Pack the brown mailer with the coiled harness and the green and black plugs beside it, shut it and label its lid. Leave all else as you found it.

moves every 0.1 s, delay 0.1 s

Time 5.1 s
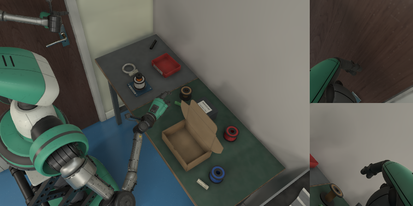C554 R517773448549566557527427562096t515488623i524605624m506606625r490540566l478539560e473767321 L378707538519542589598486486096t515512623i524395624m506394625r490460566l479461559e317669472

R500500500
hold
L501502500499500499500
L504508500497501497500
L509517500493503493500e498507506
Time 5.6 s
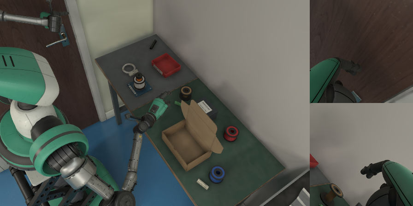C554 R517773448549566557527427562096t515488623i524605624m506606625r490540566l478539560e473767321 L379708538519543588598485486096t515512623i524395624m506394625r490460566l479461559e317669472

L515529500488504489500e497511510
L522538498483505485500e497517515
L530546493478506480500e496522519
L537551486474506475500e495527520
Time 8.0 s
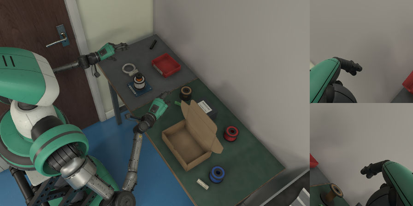C554 R517773448549566557527427562096t515488623i524605624m506606625r490540566l478539560e473767321 L455773534559560554438577482096t515512623i524395624m506394625r490460566l479461559e330770479

L498531494480492500500
L499521494487495500500e506510488
L500511497494497501500
hold
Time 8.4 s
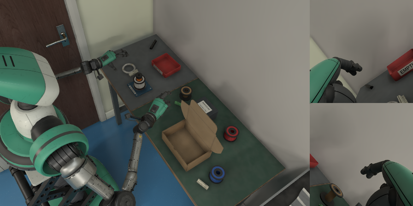C554 R517773448549566557527427562096t515488623i524605624m506606625r490540566l478539560e473767321 L455785531554572543442569457096t515512623i524395624m506394625r490460566l479461559e333775473

L500500500
L500499500500500500500
hold
R501500502500501500500t500504501i500493501m500496500 L501500501499500501500t500496501i500507501m500504500
R504503506498502501500t500510501i500487501m500490500 L503501503497500503500t500490501i500513501m500510500
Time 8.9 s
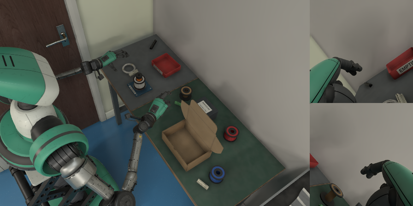C554 R517773448549566557527427562096t515488623i524605624m506606625r490540566l478539560e473766321 L455786531553573543442568456096t515512623i524395624m506394625r490460566l479461559e334776473

R507506511496503502500t500511501i500486501m500488500 L506502505496500506500t500489501i500514501m500512500
R508507513495504502500t500512500i500488500m500488500 L507503507495500507500t500488500i500512500m500512500
R509507514494505502500t500512500i500489500m500488500 L507504508494499508500t500488500i500511500m500512500
R509507513494505502500t500513500i500489500m500488500 L507504507494499508500t500487500i500511500m500512500
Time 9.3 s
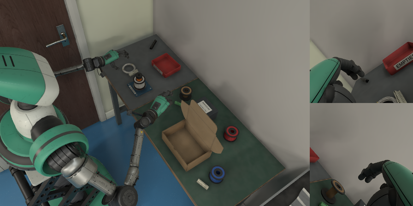C554 R520775452550571550532431565074t515501624i524588626m506592625r490540566l478539560e475767326 L457787533547580538437560452074t515499624i524412626m506408625r490460566l479461559e336772479

R509507513495505502500t500514500i500489500m500488500 L507503507494500508500t500486500i500511500m500512500
R508509512495505502500t500512500i500490500m500488500 L508503507494500507500t500488500i500510500m500512500
R509509512495504502500t500509500i500495500m500495500e506500520 L508503508494500507500t500491500i500505500m500505500
R509509512495504502500t500502500i500497500m500495500e506499519 L508503507494500508500t500498500i500503500m500505500
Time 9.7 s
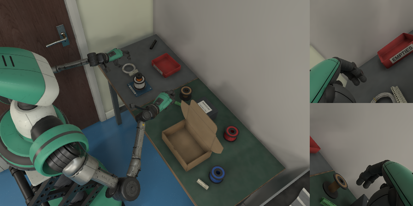C554 R524779458551576541539437568045t515517624i524575626m506577625r490540566l478539560e477769336 L460789536538587531431548446044t515483624i524425626m506423625r490460566l479461559e342768485

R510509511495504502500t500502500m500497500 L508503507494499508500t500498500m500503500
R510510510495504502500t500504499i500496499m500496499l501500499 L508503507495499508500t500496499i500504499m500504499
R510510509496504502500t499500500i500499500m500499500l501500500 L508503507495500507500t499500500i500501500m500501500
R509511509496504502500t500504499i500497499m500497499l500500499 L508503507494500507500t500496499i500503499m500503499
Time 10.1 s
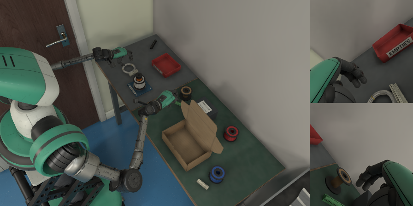C554 R529784462551580532545444569037t515521624i524572625m506573625r490540566l479539560e479768344 L463791539527594523427535442037t515479624i524428625m506427625r490460566l479461559e349765490

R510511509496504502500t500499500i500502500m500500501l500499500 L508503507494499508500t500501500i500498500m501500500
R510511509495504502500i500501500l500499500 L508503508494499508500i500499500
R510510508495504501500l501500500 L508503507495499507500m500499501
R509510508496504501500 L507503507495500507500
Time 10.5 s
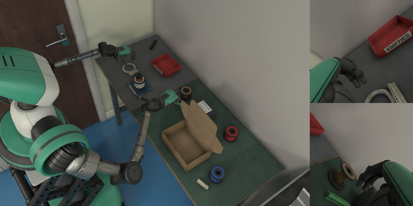C554 R533789466550584523551450570037t515521624i524573625m506573626r490540566l479538560e479769352 L466793542516598514424521439037t515479624i524427625m507427625r490460566l479461559e358762492

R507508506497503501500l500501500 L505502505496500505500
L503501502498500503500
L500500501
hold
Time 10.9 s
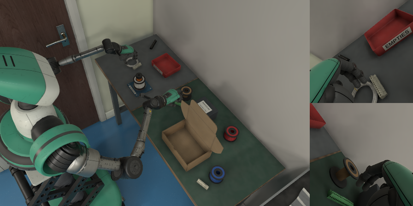C554 R535791468550585519554453570038t515520624i524573625m506573626r490540566l479539560e478768358 L467794544510599509423513438038t515480624i524427625m506427626r490460566l479461559e365760493

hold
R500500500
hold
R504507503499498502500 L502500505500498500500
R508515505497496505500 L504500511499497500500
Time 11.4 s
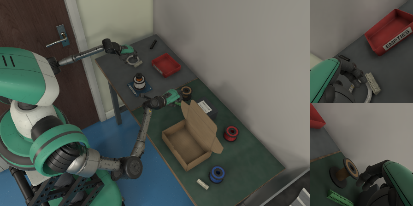C554 R535791468550585519553453570038t515520624i524573625m506573626r490540566l479539560e478768358 L467794544510599510423514438038t515480624i524427625m506427626r490460566l479461559e365760493

R509519506495496508500 L507500517499496500500
R508518506493496509500 L508501521499495500500
R506515505492497510500 L509501523500494500500
R503511503492498511500 L509501525500494501500
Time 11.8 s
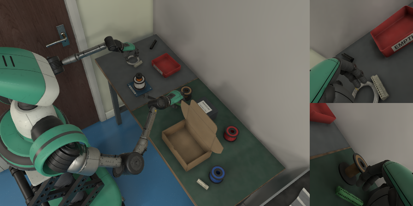C554 R538799471540590515553464576038t515520624i524573625m506573626r490540566l479539560e480765362 L470794550509599509427513433038t515480624i524427625m506427626r490460566l479461559e371758493

R502507501491499512500 L509501525499494501500
R502505500491499512500 L508502523499494500500
R501503500492500510500 L506505517500495500500
R499501499494502509500 L504508511
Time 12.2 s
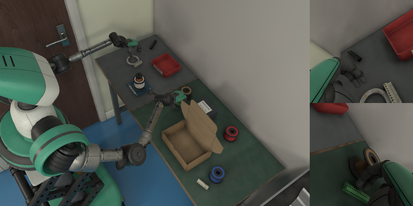C554 R539803471524597503556483581038t515520624i524573625m506573626r490540566l479539560e482760370 L473795561508599507433511427038t515480624i524427625m506427626r490460566l479461559e382753493

R497500497495503508500m500500499 L502509506
R496501494496504508500 L501510503500499500500
R495502492497505507500m501497499e502496500 L500511502
R495503492498505505500 L501512501
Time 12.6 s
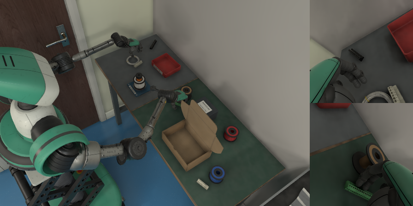C554 R537803470513599496559496580040t515520624i524573625m506576625r490540566l479539560e483756374 L474799564507599507435510425038t515480624i524427625m506427626r490460566l479461559e386751492

R496505493499504503500 L501511500
R497507495500502502500m500494499 L500510499
L499507500
Rm500494500
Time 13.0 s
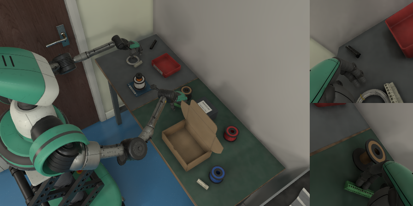C554 R536803469508600495563499577040t515520624i524574625m507576625r490540566l479539560e483756373 L474804564507599508435510425038t515480624i524427625m506427626r490460566l479461559e388751491

hold
hold
Rm500494500
Ri500499500
R499503498500499500500 L501500500
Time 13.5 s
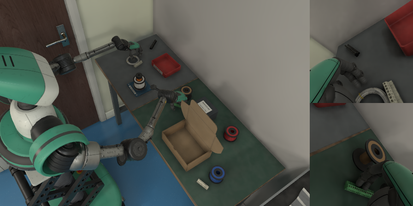C554 R536803469508600495563498577039t515520624i524574625m507575625r490540566l479539560e483756373 L474805564507599508435510425038t515480624i524427625m506427626r490460566l479461559e388752491

R500499500501498498500m499494500
R503497503502496497500i500499500 L501500500
R505498506503493497500 L501501500
R505501506502493499500m500502500
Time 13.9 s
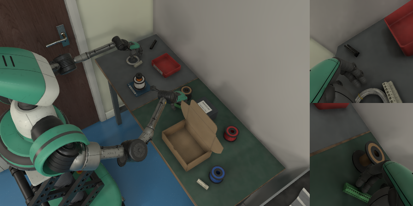C554 R537802469511599498560495580036t515520624i524573625m506569625r490540566l479539560e483757372 L475805564507599508435510425038t515480624i524427625m506427626r490460566l479461559e388751491

R503504503501496502500i500501500m500504500 L500501500
R501505501499498504500 L500501501
R500507500498499504500m500503500 L500501500
R500504500499500503500
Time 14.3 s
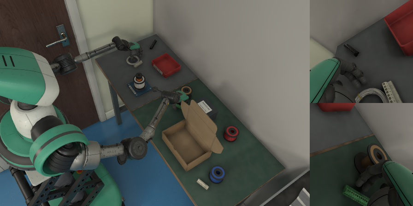C554 R538804471508600499555497583038t515520624i524573625m506572625r490540566l479539560e483756374 L475806565507599508435510425038t515480624i524427625m506427626r490460566l479461559e389751490

R500502499 L500500500
hold
R500502499499500500500
hold
hold
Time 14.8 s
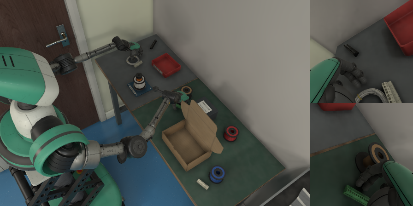C554 R538805471507600498555498583038t515520624i524573625m506573625r490540566l479539560e483755375 L475806565507599508435510425038t515480624i524427625m506427626r490460566l479461559e389751490

L500502500
Ri500500501 L500504500
L500504500
Lt500500501
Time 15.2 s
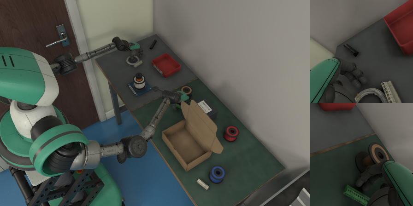C554 R538804471507600498555498583038t515520624i524573626m506573625r490540566l479539560e483755376 L475806565507599508435510425038t515480624i524427625m506427626r490460566l479461559e390751490

hold
hold
R500502500t500501500i500496499m500499500 L500502500t500499500i500501500m500502500
R500500500t500504500i500493499m500496500 L500500500t500495500i500504500m500505500
Lt500495500i500504500m500505500
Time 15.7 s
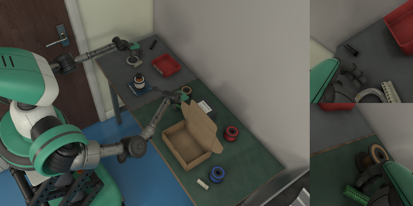C554 R538804471507600498555498583037t515520624i524572626m506573625r490540566l479539560e483755376 L475806565507599507435510425037t515479624i524427625m506428626r490460566l479461559e390751490

Ri500495500m500496500 Lt500495500i500505500m500506500
Rt500503500i500496500m500496500 Lt500495500i500505500m500506500
Ri500496500m500496500 Lt500495500m500506500
Rt500503500i500496500m500496500 Lt500495500i500505500m500506500
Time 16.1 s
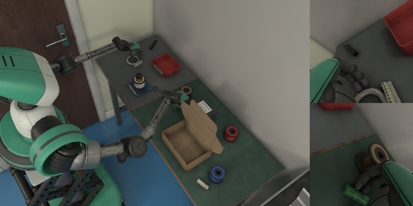C554 R538804471507600498555498583027t515525624i524565625m506568625r490540566l479539560e483755376 L475806565507599508435510425024t515473625i524434625m506435626r490460566l479461559e390751490

Rt500503500i500496500m500496500 Lt500495500i500505500m500501500
Rt500503500i500496500m500496500 Lt500495500i500505500
Rt500503500i500495500m500496500 Lt500495500i500505500
Rt500503500i500495500m500496500 Lt500495500i500505500
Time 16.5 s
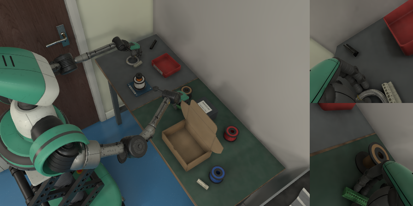C554 R538804471507600498555498583019t515528624i524560625m506563625r490540566l479539560e483755376 L475806565507599508435510425014t515467625i524439625m506437626r490460566l479461559e390751490

Rt500504500i500495500m500496500 Lt500495500i500505500
Ri500495500m500496500 Lt500495500i499500500
Rt499500500i500499500m501500500 Lt500495500i500499500
Rt500505499i499498499m500498499 Lt500496498i499503499m500503499
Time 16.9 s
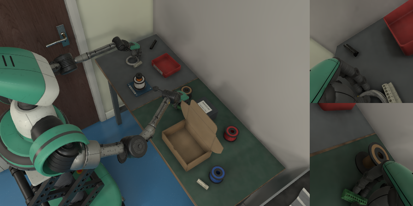C554 R538804471507600498555498583014t515529624i524556626m506559626r490540566l479539560e483755376 L475806565507599508435510425008t515463625i524442626m506437626r490460566l479461559e390751490

Rt501510497i499496498m500496498r500500497l500500497 Lt501493497i499507498m500505498r500500498l500500498
Rt502513496i498494497m500495497l501500497 Lt501490495i498510497m500507497r500500497l501500497
Rr500500497 Lt502489496
Rt501512497i499492498m500494498r500500497l501501498 Lt502488496r500500497l501499497
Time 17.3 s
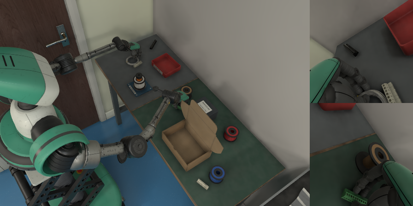C554 R538805471507600498555498583012t515531624i524557625m506559625r490540563l479539557e483755376 L475806565507599508435510425005t515461624i523443625m506440625r490460564l479461557e390751490

Ri499492498l501501498 Lm500503499r500500497
Rr500500497l500500498 Ll500500498
Rm499495498r500500497l500500498 Lr500500497l500500498
R498495500499500499500 L500495500
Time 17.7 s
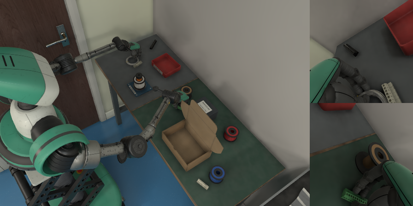C554 R538804471507600498555498583011t515531624i524556626m507558625r490540560l479540555e483755376 L475806565507599508435510425004t515461624i523443625m506440625r490460561l479460555e390751490

R496487500498500496500r500501497l500501498 L500487500
R493479500497500494500 L499481499r500499498l500499498
R489475499497499493500t501510497i499494498m500495498l500501498 L498478497501500499500
R483474495500498492500r500501499 L497477492502502499500
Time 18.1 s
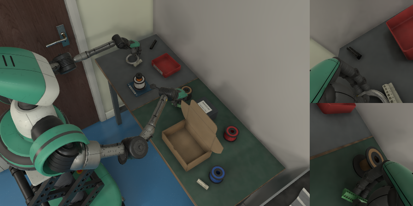C554 R536799471513599494555498584006t515535623i523554625m506557624r490541557l478541552e484755374 L475801564507599508435511425005t514462624i523444625m506440624r490460558l478459552e388751491

R475476488505496490500 L495477486504504498500r500499499l500499499e473509508
R468477480509493489500t501511497 L492478478505506496500
R463476475511491489500r499501499e502511444 L489479470507508495500
R465476468509490490500e501503441 L487478465509509495500r499499499
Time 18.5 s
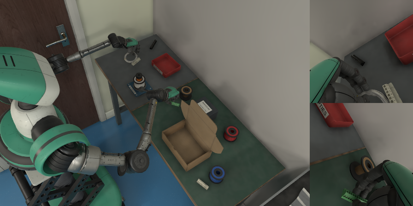C554 R525788465528596505547482586005t515535624i524553625m506556624r490542557l478541551e485759361 L473791558512598514431519430005t515462624i523444625m506440624r490459557l478458551e377755494

R472478459505488492500 L486478461509510494500
R483481453500487494500 L486479460510511494500
R495485449495487497500 L486479460510511494500
R503487447491487499500 L487479460510512494500
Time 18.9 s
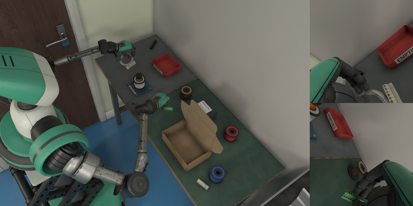C554 R516779447537592515529473592005t515535624i524553625m506556624r490542556l478541551e486757336 L467782542523594527424534445005t515462624i523444625m506440624r490458556l478458551e359760494

R506487446490487500500 L488479460510512494500
R508488447489488502500 L490480461509513495500
R512490447488488503500 L494482462508514497500
R519493448488489506500 L500485463507515499500
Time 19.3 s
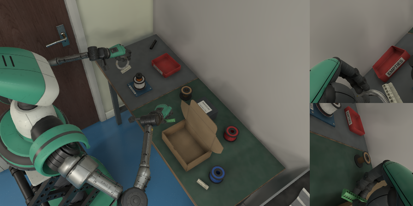C554 R518775425536593508512487598005t515535624i524553625m506556624r490542556l478541551e487742315 L464774525535587535419547465004t515462624i523444625m506440624r490458556l478458551e344760493

R526496451488489509500 L504486465506515500500
R532500455488490512500 L507488467505515502500
R535502460488492514500 L509490469505515503500
R535504465489494515500 L510491472504514504500
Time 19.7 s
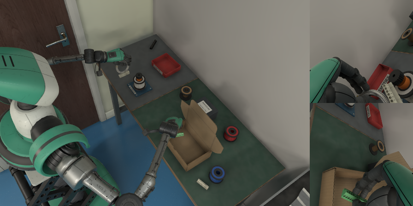C554 R529775405524597495497505600005t515535624i524553625m506556624r490542556l478541551e485731307 L466768510541584535413548488004t515462624i523444625m506440624r490458556l478458551e341757494

R533505469489494515500 L510492474503513504500
R527505475491495512500 L508493479503512503500
R520504482493496509500 L506495484502509502500
R512502489495498505500 L503496489501506501500
